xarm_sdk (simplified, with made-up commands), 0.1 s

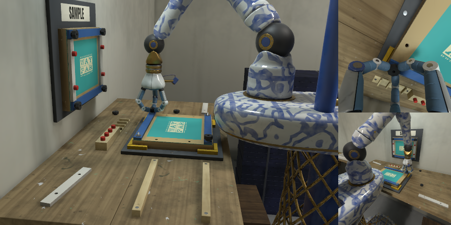R 455 -145 51, 1 1 -100, 0 100 1, 20, tips 0 -19 132, 15 7 131, -16 11 132. Base. Camera 262 1056 384, 10 -96 -27, -99 -11 3
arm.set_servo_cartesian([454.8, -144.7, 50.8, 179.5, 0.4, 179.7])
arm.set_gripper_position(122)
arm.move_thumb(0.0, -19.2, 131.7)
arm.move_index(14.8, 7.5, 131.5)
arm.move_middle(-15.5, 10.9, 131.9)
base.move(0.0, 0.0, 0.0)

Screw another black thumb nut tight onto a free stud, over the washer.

arm.set_servo_cartesian([455.8, -144.8, 50.6, 179.6, -0.1, 152.7])
arm.set_gripper_position(35)
arm.move_thumb(0.0, -7.5, 124.0)
arm.move_index(-1.6, -1.0, 119.2)
arm.move_middle(0.5, -0.5, 119.3)
base.move(-0.1, 0.0, 0.0)
